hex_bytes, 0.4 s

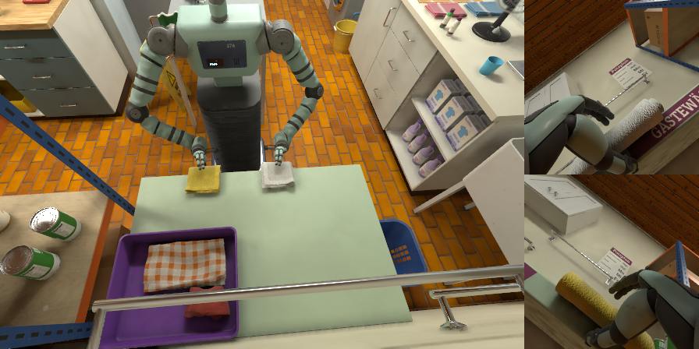R -237 863 521, 28 19 -94, 2 -98 -19, 62, tips 13 3 105, 17 78 106, 4 78 105. L 73 865 545, -14 20 -97, -1 98 20, 62, tips 13 -2 104, 17 -78 105, 4 -76 105. Base. Camera 1716, 1 86 50, 100 -1 0

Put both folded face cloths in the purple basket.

7FF8168017E58028006268018488027FF7A47FB8017B18007FB7E780E81F7FD7F26568017BE80180C84280080183A800800800800
